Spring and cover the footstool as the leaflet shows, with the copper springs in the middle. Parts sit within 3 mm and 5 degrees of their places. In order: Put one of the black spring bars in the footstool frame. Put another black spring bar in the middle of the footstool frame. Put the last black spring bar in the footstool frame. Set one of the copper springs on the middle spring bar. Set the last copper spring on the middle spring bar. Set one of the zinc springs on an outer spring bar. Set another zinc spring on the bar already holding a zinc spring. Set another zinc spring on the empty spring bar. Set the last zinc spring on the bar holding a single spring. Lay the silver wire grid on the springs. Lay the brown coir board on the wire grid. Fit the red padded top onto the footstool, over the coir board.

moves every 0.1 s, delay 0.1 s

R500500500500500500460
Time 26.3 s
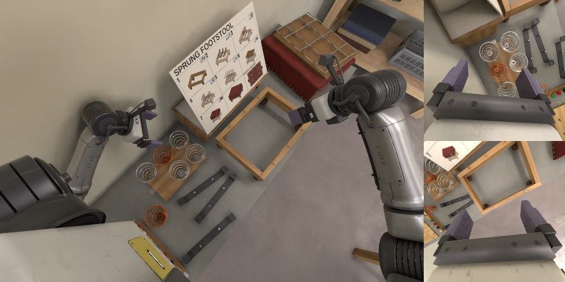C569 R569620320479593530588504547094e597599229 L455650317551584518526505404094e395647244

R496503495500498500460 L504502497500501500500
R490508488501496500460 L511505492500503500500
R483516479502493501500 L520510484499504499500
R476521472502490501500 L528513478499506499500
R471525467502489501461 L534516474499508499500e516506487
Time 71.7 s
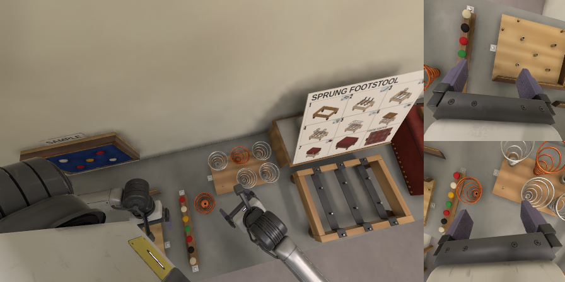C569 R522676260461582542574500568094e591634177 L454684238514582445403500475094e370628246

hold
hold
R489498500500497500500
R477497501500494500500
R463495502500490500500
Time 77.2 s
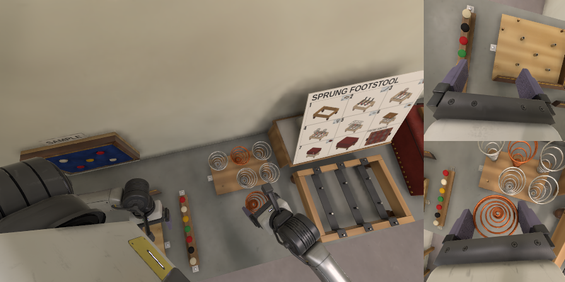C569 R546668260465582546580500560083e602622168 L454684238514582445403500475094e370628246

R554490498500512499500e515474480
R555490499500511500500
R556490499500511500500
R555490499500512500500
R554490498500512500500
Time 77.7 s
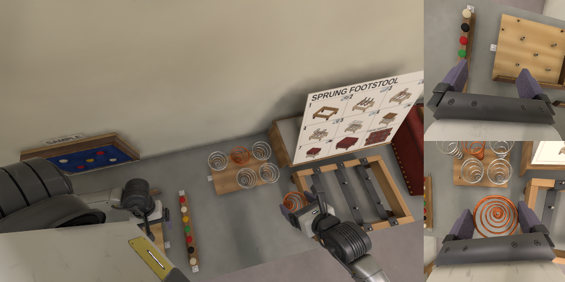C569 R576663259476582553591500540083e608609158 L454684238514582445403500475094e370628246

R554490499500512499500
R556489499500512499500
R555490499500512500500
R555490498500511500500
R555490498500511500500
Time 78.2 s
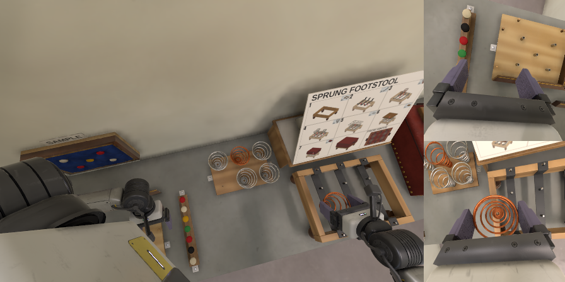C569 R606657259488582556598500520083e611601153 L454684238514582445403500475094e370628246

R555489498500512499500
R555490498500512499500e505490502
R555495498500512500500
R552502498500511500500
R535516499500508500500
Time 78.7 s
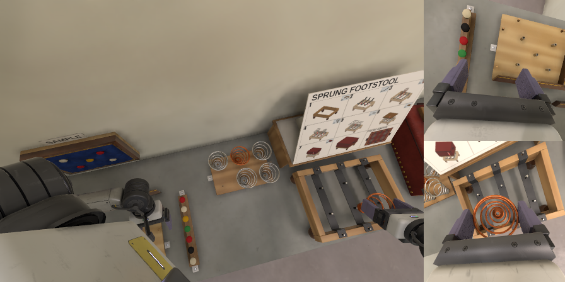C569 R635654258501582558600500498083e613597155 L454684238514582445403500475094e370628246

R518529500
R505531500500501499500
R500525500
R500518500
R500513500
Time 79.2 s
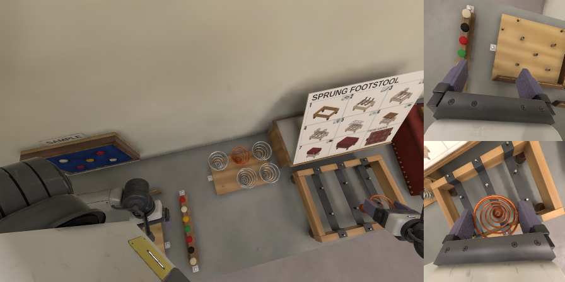C569 R640667258504582558600500495083e612603159 L454684238514582445403500475094e370628246

hold
hold
R500500500
R500500500
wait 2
R500506501
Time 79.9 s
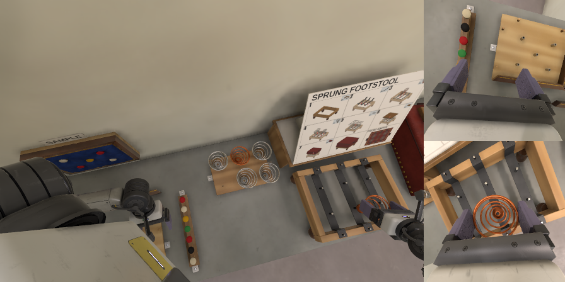C569 R640669258503582558600500495083e611604159 L454684238514582445403500475094e370628246

R500513502
R500516502
R500514501
R500512499
R500509499
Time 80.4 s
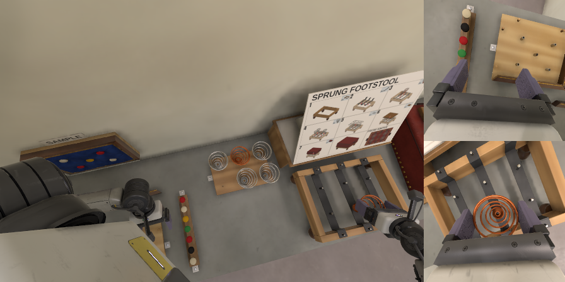C569 R640675258503582558600500495083e610608161 L454684238514582445403500475094e370628246

R500505500
hold
hold
R500501500500500500511
hold
hold
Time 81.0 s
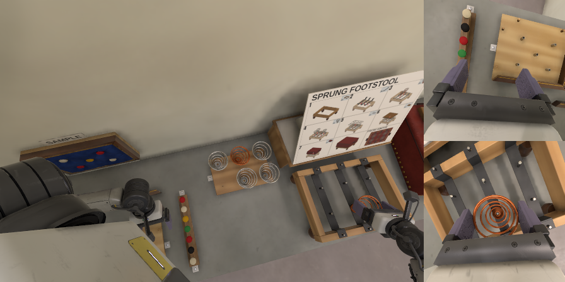C569 R640677258503582558600500495083e610608162 L454684238514582445403500475094e370628246

hold
hold
hold
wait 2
R500488500
R499476501
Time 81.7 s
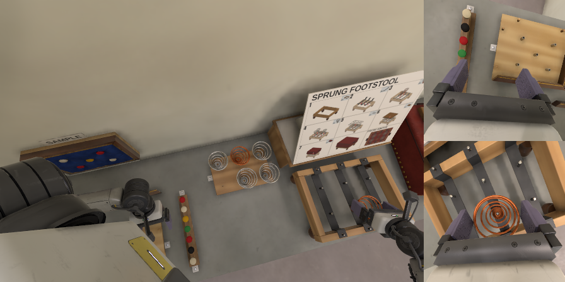C569 R640676258503582558600500495094e610608161 L454684238514582445403500475094e370628246

R495463503500499500500
R486459506500496500500
R471466514501492500500
R458480520501488501500
R450492525500486501500e502502514
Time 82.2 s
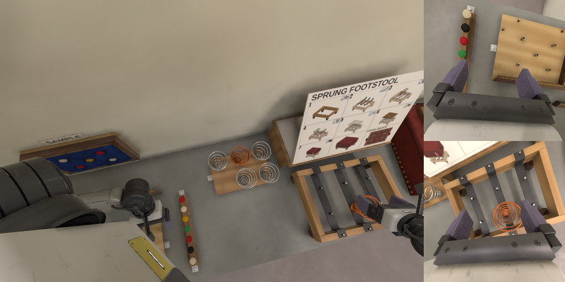C570 R628658264497581558600500506094e612602159 L454684238514582445403500476094e370628246

R448498525500485500500
R448500524501485500500
R447501524501485501500
R448502524501485501500
R448501525501485500500
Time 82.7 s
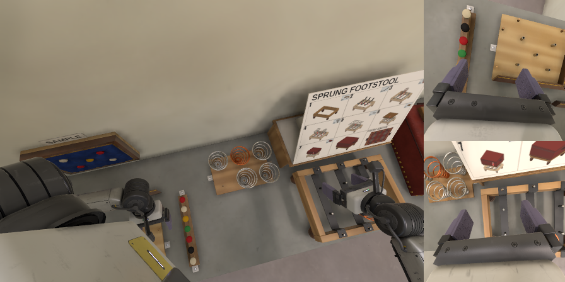C569 R600658277480581556594500533094e611607171 L454684238514582445403500476094e370628246

R449500524500486500500
R449501524500486500500
R449501524501485501500
R448500524501485501500e491508536
R448500523500486500500
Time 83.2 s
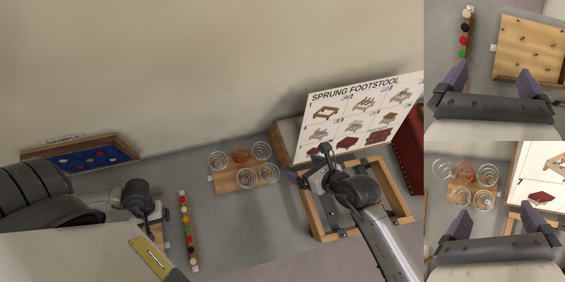C569 R572659290465580549582500558094e607614188 L454684238514582445403500476094e370628246

R449501523500486500500
R449501524501485501500
R449502523501485501500
R450507523500486500500
R453514521500487500500
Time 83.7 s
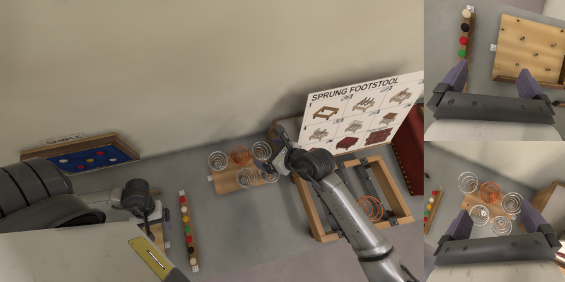C569 R544661303453579538563500578094e597618210 L454684238514582445403500476094e370628246

R461526518501489501500
R471537512500492501500
R484539507500496500500
R493535503500498500500
R499526500
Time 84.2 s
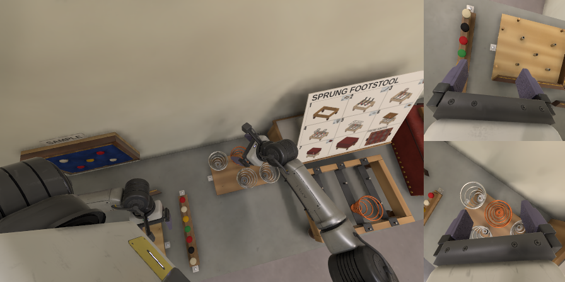C569 R530678309447579532552500585094e585626220 L454684238514582445403500476094e370628246

R500516500
R501508500
hold
hold
hold
R500509500
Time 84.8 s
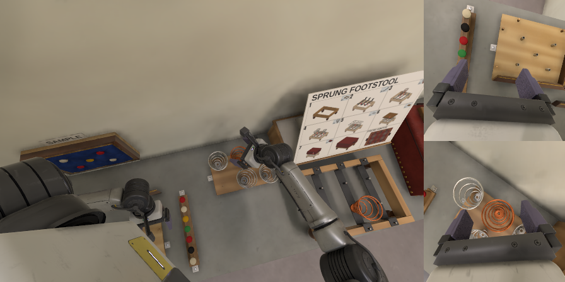C569 R530682309447579532552500585094e583627220 L454684238514582445403500475094e370628246

R500518499
R499523499
R500523500
R500519500
R500513499
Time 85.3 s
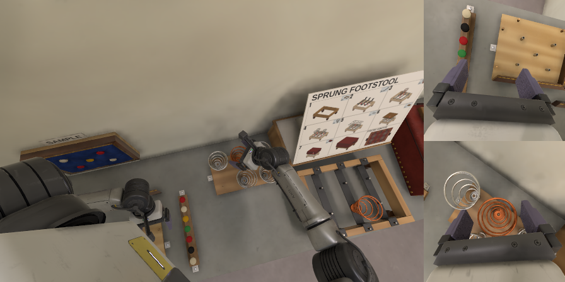C569 R530692308447579532552500585094e578631220 L454684238514582445403500476094e370628246

R500506500
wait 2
R500500500500500500460
R500500500500500500460
R500500500500500500460
hold
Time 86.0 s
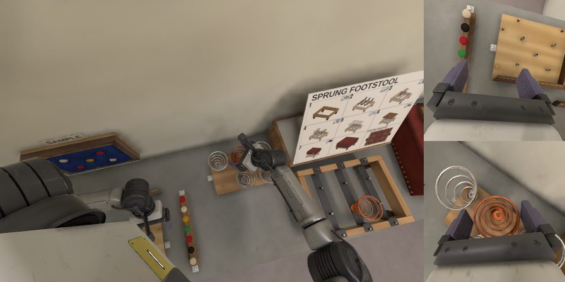C569 R530695308447579532552500585094e577632220 L454684238514582445403500475094e370628246

hold
R500500500500500500460
R500500500500500500490
R500500500500500500490
R500500500500500500490
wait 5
R500489500
R501476499
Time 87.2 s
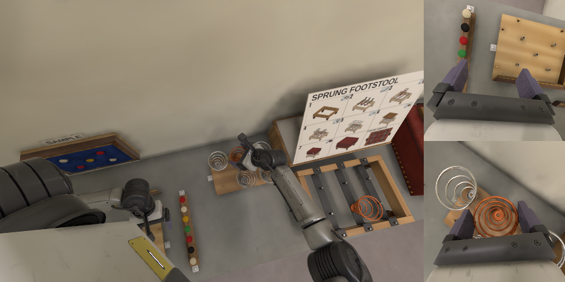C569 R530693308447579532552500585083e578631220 L454684238514582445403500475094e370628246

R504462498500501500500
R509453496500502500500
R518452491500503500500
R528458485500505500500
R538469479500508500500
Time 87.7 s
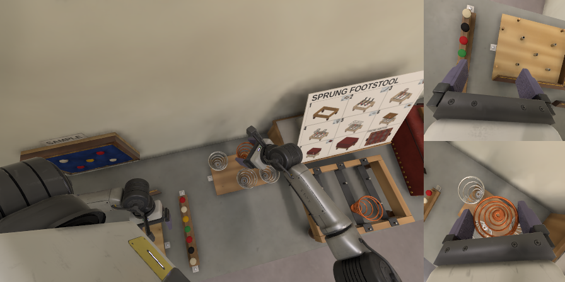C569 R538670304450579535557500582083e592623214 L454684238514582445403500475094e370628246

R545480475500509501500
R548488474500510501500
R549492474500510500500
R549492475500510500500
R550492476500511500500
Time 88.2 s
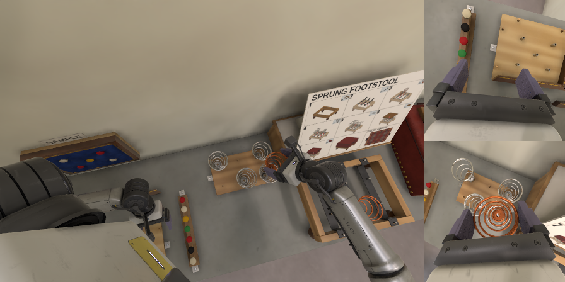C569 R563663291457579544571500570083e605616192 L454684238514582445403500475094e370628246

R552492478500511500500
R552492481500511500500
R553491485500512500500
R555490488500513500500
R556490491500513500500
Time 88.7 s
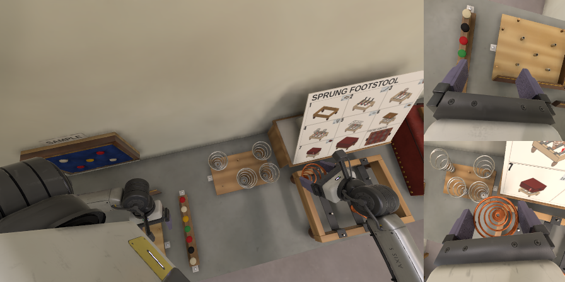C569 R592658281467579552585500553083e611609176 L454684238514582445403500475094e370628246

R556490495500513500500
R556490499500513500500e506487497
R556490502500513499500
R557492504500514499500
R554500504500514500500
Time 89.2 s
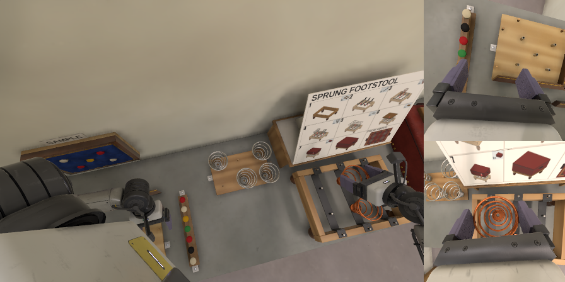C569 R623653281481579559595500530083e613603175 L454685238514582445403500475094e370628246

R539515503500510500500
R521529502500505499500
R507532501500502499500
R501526500
R500518500
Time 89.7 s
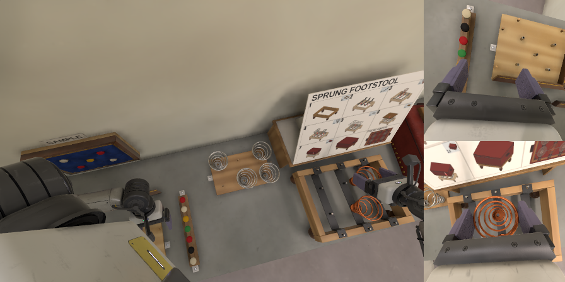C569 R635665282487579560598500521083e611608180 L454685238514582445403500475094e370628246

R500513500
R500507500
hold
hold
R499507500
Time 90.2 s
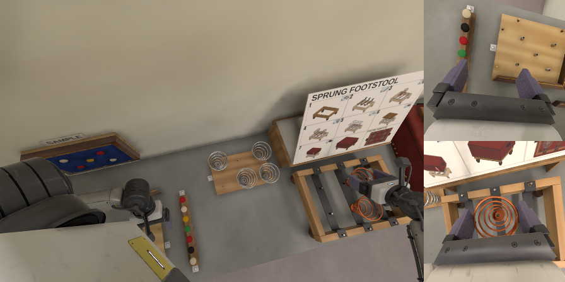C569 R635669282488579560598500521083e610610181 L454685238514582445403500475094e370628246

R499514501
R499516501
R500513500
R500511499
R500509500
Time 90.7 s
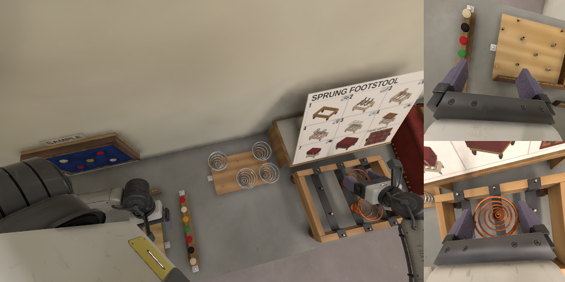C569 R634676282488579560598500521083e608613184 L454685238514582445403500475094e370628246

R500506500
hold
hold
hold
R500501500500500500511
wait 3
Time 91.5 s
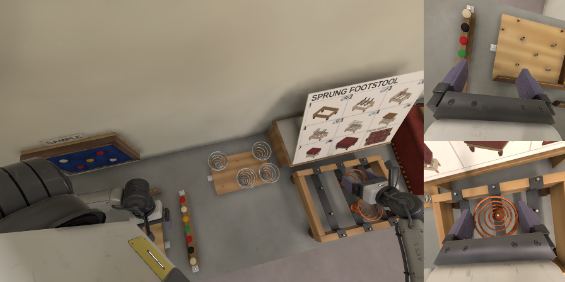C569 R634677282487579560598500521083e607614184 L454685238514582445403500475094e370628246

hold
hold
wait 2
R500489500
R500477500
R497464500
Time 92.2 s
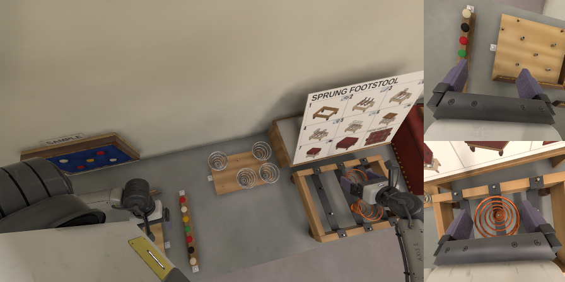C569 R634674282487579560598500521094e609612183 L454685238514582445403500475094e370628246

R490456502500499500500
R475460505500497500500
R461470508500495500500
R451486508499494501500
R447497509500493501500
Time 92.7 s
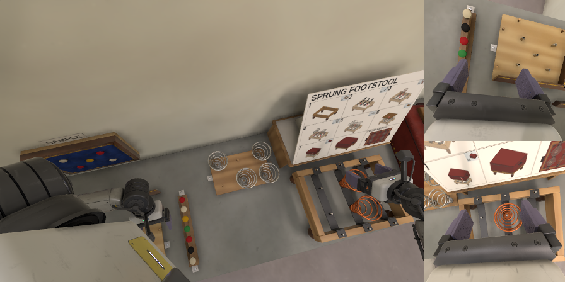C569 R622656284485579559597499526094e613605178 L454685238514582445403500475094e370628246

R445503510500493500500
R445505510500493500500
R446505510500493500500
R446506510500493501500
R446505510500493501500
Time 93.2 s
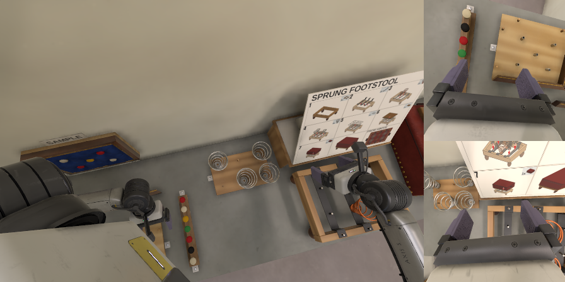C569 R592657289477579557593499538094e609611183 L454685238514582445403500476094e370628246

R446505510500493500500
R446505510500493500500e491511521
R446506509500493500500
R446505509500493500500
R446505509500493500500
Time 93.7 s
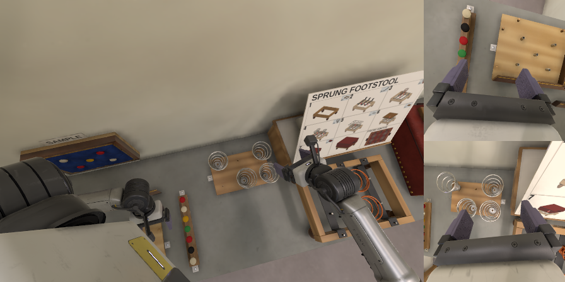C569 R563660294470579553587500549094e603618194 L454684238514582445403500476094e370628246

R446505510500493500500
R447505510500493500500
R446505510500493500500
R446506509500493500500
R446506509500493501500
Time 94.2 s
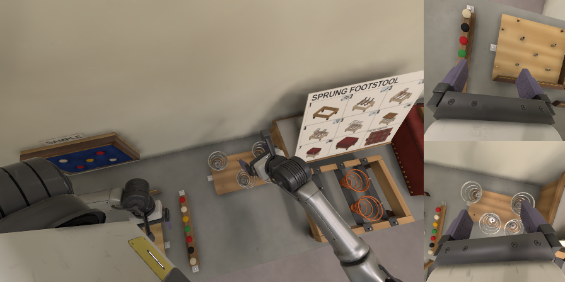C569 R533663300463579549580500560094e591626209 L454684238514582445403500476094e370628246

R448508509500494500500e474510527
R454519508500495500500
R463528507500495500500
R477533503
R490531501
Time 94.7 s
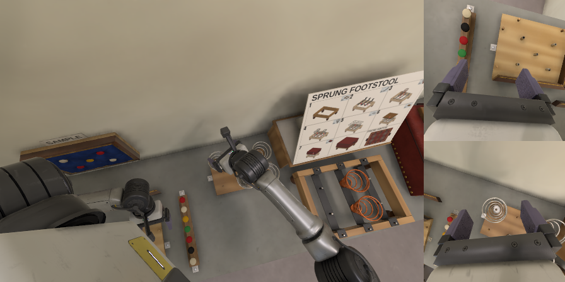C569 R509673304458579545573500569094e577633219 L454684238514582445403500476094e370628246

R498524500
R500515500
R501508500
hold
hold
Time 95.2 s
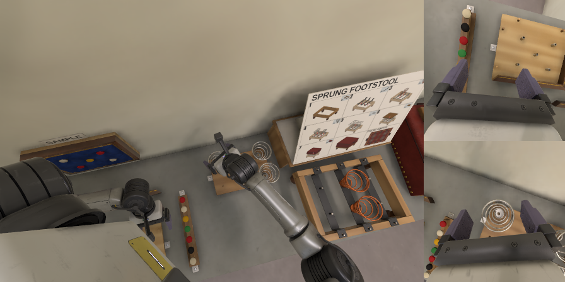C569 R507682304458579545573500569094e574635218 L454684238514582445403500475094e370628246

hold
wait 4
R501509500
R501518499
R500523498
R499523499
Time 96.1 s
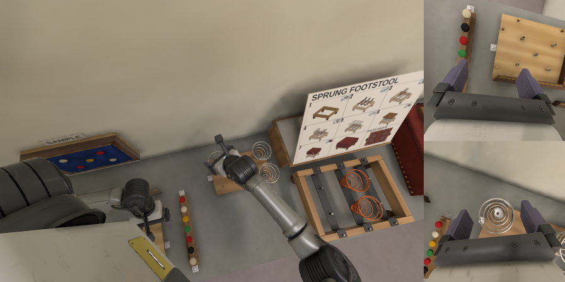C569 R508689304458579545573500568094e573637217 L454684238514582445403500476094e370628246

R500519500
R500513500
R500506500
hold
R500500500
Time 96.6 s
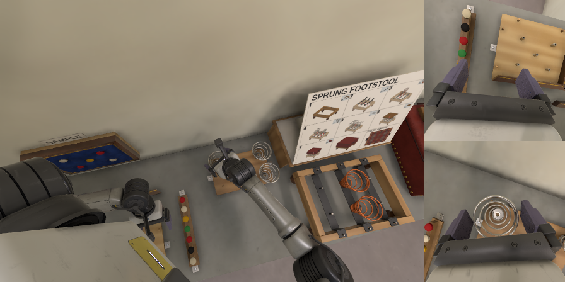C569 R508695304458579545573500568094e570638217 L454684238514582445403500475094e370628246

R500500500500499500460
R500500500500499500460
R500500500500500500460
hold
R500500500500500500460
R500500500500500500490
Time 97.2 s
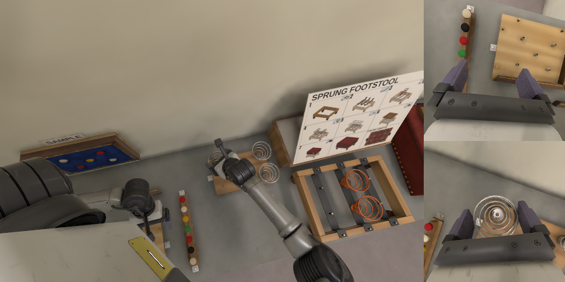C569 R508695303458579544572500569083e571638217 L454684238514582445403500475094e370628246

R500500500500500500490
R500500500500500500490
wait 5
R500489500
R500477500
R500464500
R500454500
R502448500e517484507
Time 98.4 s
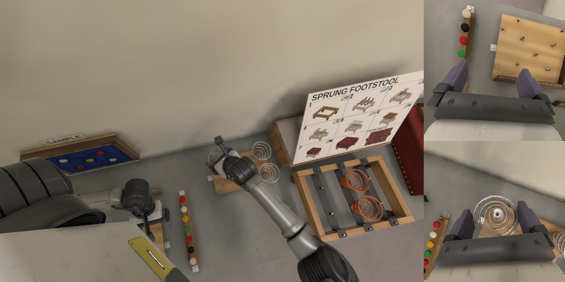C569 R508683303458579545573500569083e575635217 L454684238514582445403500475094e370628246

R505447500500501500500e518482507
R512448498500504500500e519483503
R521453495500507500500
R534462492500510500500
R543472490500512501500
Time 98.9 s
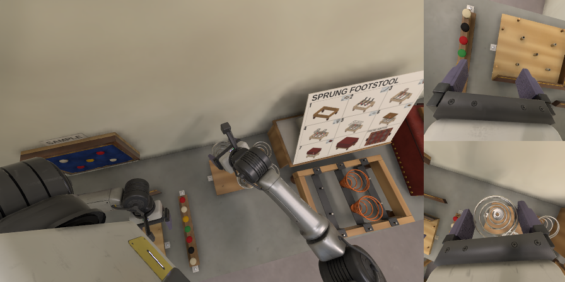C569 R515656302462579548578499563083e586626216 L454684238514582445403500475094e370628246

R549484488500514501500
R552493487500515500500
R553498486500515500500
R553500487500515500500
R554501487500516500500
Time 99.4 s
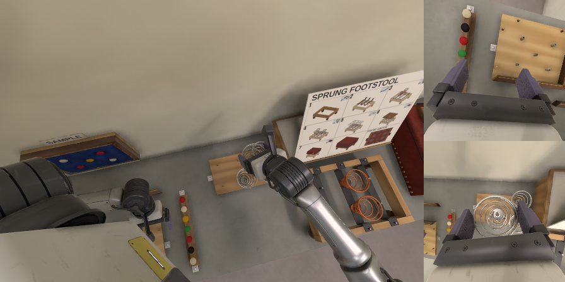C569 R542650295475579556592500540083e598623199 L454684238514582445403500475094e370628246

R554501487500516500500e515490468
R554500486500516499500
R555500487500516499500
R554501486500515500500
R553500486500515500500
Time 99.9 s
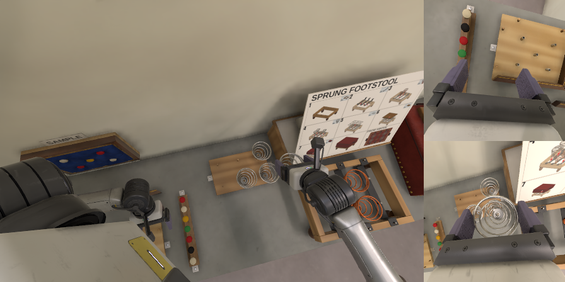C569 R572650288493579561599500511083e605618182 L454685238514582445403500475094e370628246

R554500486500516500500
R555500486500516500500
R554500486500516500500e507488481
R554500485500516500500
R555500485500516499500
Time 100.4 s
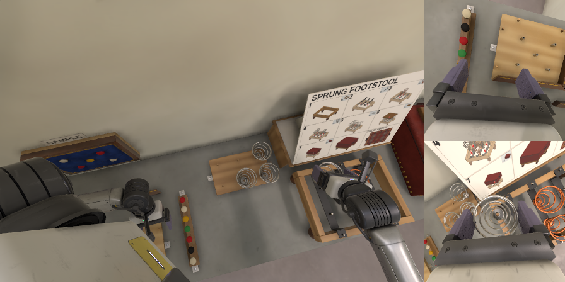C569 R601650280511579560598500481083e608613171 L454685238514582445403500475094e370628246

R553501485500516500500
R554500485500516500500
R554500485500515500500
R554500485500515499500
R553499485500516499500
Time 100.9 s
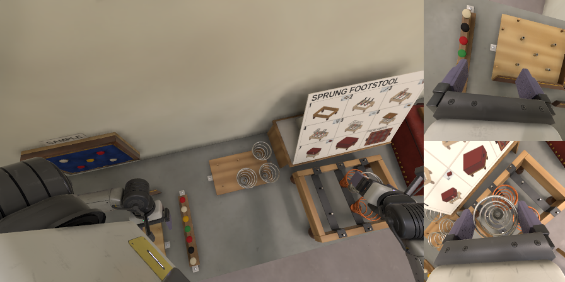C569 R631651272528579555589501454083e610609166 L454685238514582445403500475094e370628246

R554499485499516500500e505492502
R554501485499516500500
R552505485500515499500
R547513486500514500500
R532524491500510500500
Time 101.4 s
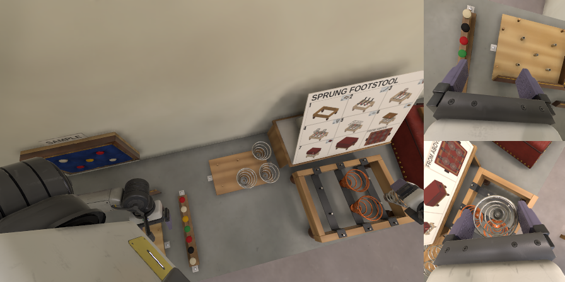C569 R660652264543579544572500430083e611608169 L454684238514582445403500475094e370628246

R515531496500505499500
R504531499
R499525500
R499518500
R499512501
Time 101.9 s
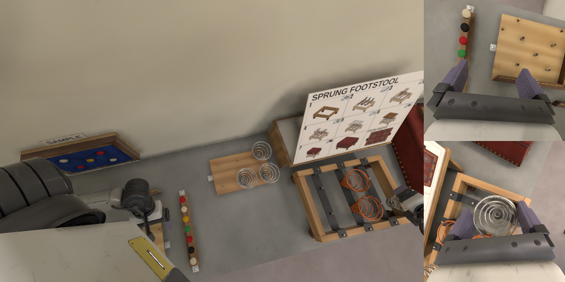C569 R667666262546579540567500425083e608613173 L454684238514582445403500475094e370628246

R499506501
R500502500
hold
hold
hold
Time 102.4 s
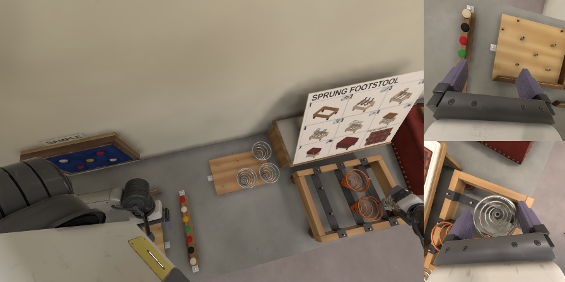C569 R667669262546579541567500425083e608614173 L454684238514582445403500475094e370628246

R499507500
R499514500
R499516500
R500513501
R501511500
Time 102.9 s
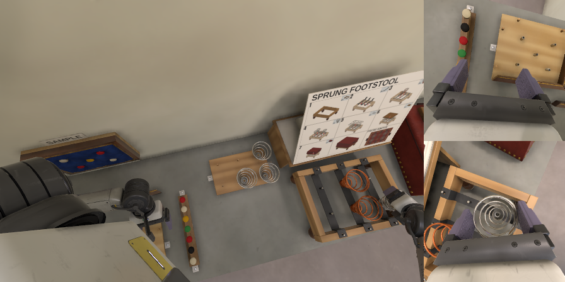C569 R666675262546579540567500425083e606616175 L454684238514582445403500475094e370628246

R500509500
R500506500
hold
hold
hold
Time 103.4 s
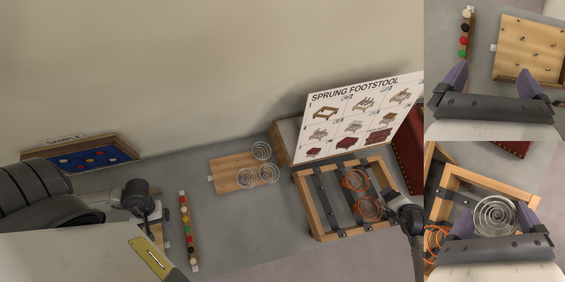C569 R666677262546579541567500425083e606617176 L454684238514582445403500475094e370628246

R499501500500500500511
hold
hold
hold
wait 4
R500490500
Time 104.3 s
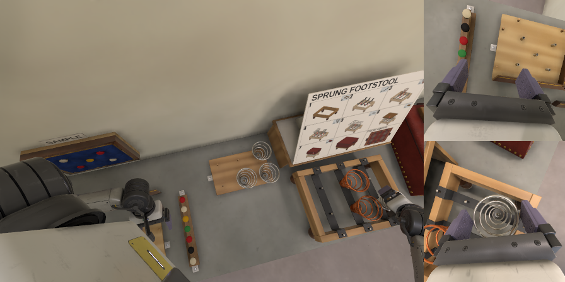C569 R666677262546579541567500425094e606617176 L454684238514582445403500475094e370628246

R499477500
R496464501500501500500
R488459502500503500500
R472467505500505500500e504492489
R457482508500507501500e499500494
